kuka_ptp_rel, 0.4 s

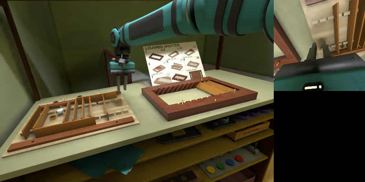R joints -33 6 92 6 80 16, 610 381 111, -3 11 -99, -26 96 12, 20. Base. Camera -43 322 346, 93 -2 -37, -4 -100 -7

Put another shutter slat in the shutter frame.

PTP_REL {A1 -5.90, A2 3.52, A3 -3.00, A4 -4.42, A5 1.17, A6 6.56}
